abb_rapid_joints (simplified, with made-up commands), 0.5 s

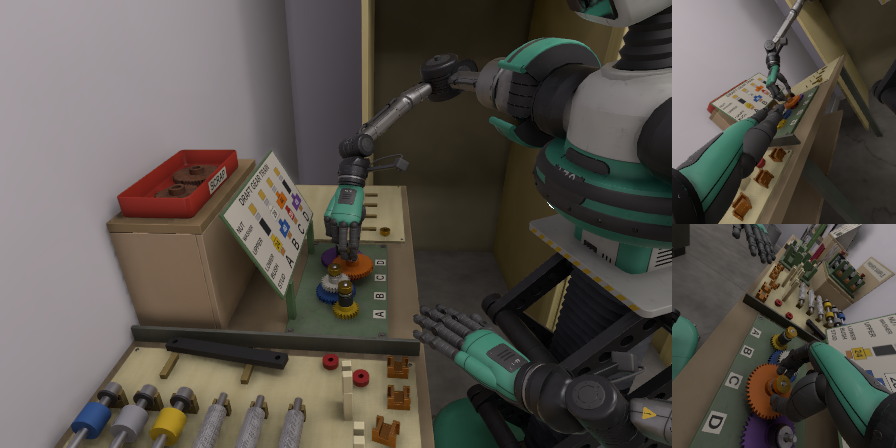R joints 99 83 -111 119 102 -40 -37, 411 -239 76, 0 -1 -100, 46 89 -1, 30, tips 16 24 124, 24 69 126, 6 70 125, -10 40 64, -22 39 58. L joints 88 82 -125 131 -6 12 57, 318 108 51, 15 -44 -88, -31 83 -47, 30, tips 55 -104 74, 27 -144 97, 4 -153 102, -17 -145 98, -40 -122 85. Torso joints 235. Base. Camera 578 510 547, -15 -87 -47, -98 19 -3
T_ROB_R: MoveAbsJ [98.8,82.5,-111.1,119.3,102.2,-40.5,-37.3], v10, fine, tool0;
T_ROB_R: g_MoveTo 30.2;
T_ROB_R: Set_thumb [15.5,24.3,124.1];
T_ROB_R: Set_index [23.6,69.3,125.6];
T_ROB_R: Set_middle [6.5,69.6,125.2];
T_ROB_R: Set_ring [-9.8,39.7,64.4];
T_ROB_R: Set_little [-21.6,39.1,57.7];
T_ROB_L: MoveAbsJ [87.8,82.1,-124.8,130.9,-6.0,11.7,57.4], v10, fine, tool0;
T_ROB_L: g_MoveTo 30.1;
T_ROB_L: Set_thumb [55.4,-103.6,74.4];
T_ROB_L: Set_index [26.9,-143.8,96.6];
T_ROB_L: Set_middle [4.4,-153.5,102.2];
T_ROB_L: Set_ring [-17.3,-144.6,97.8];
T_ROB_L: Set_little [-39.9,-122.5,85.4];
Set_torso [235.1];
Set_base [0.0,0.0,0.0];

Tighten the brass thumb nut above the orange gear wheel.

T_ROB_R: MoveAbsJ [99.3,62.2,-109.8,96.4,126.9,-75.8,-101.8], v200, fine, tool0;
T_ROB_R: g_MoveTo 30.0;
T_ROB_R: Set_thumb [15.4,24.2,124.1];
T_ROB_R: Set_index [23.5,69.2,125.6];
T_ROB_R: Set_middle [6.5,69.8,125.3];
T_ROB_R: Set_ring [-9.8,39.5,65.0];
T_ROB_R: Set_little [-21.6,39.1,59.7];
T_ROB_L: MoveAbsJ [88.1,82.3,-125.0,131.0,-6.4,11.8,57.8], v10, fine, tool0;
T_ROB_L: g_MoveTo 30.0;
T_ROB_L: Set_thumb [55.8,-103.8,73.6];
T_ROB_L: Set_index [27.5,-142.9,97.0];
T_ROB_L: Set_middle [4.3,-152.8,101.8];
T_ROB_L: Set_ring [-17.4,-144.7,97.7];
Set_base [0.1,0.0,0.0];
